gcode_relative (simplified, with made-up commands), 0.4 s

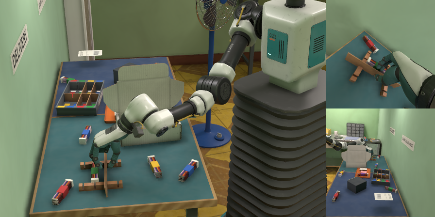R 709 -126 50, 9 -6 -99, 85 -51 10, 16, tips 15 31 125, 24 62 126, 7 62 125, -10 40 66, -22 39 60. Base. Camera 1311 976 881, -54 -71 -46, -80 61 -1

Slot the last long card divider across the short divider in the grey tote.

G91 G1 X-1.3 Y0.2 Z-18.6 A0.0 B0.0 C0.0 S16.4
